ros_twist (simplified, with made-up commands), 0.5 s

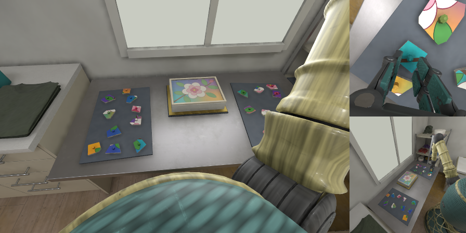R 171 -769 829, -1 0 -100, 99 -11 -1, 31. Base. Head -32 50. Camera 116 -42 1430, 55 -34 -77, -52 -85 0

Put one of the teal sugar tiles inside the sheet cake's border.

twist: {linear: {x: 0.000, y: 0.000, z: -0.011}, angular: {x: -0.01, y: -0.01, z: 0.00}}
gripper: {position: 0.010}
cmd_vel: {linear: {x: 0.000, y: 0.000}, angular: {z: 0.000}}
head: {pan: 0.00, tilt: 0.00}
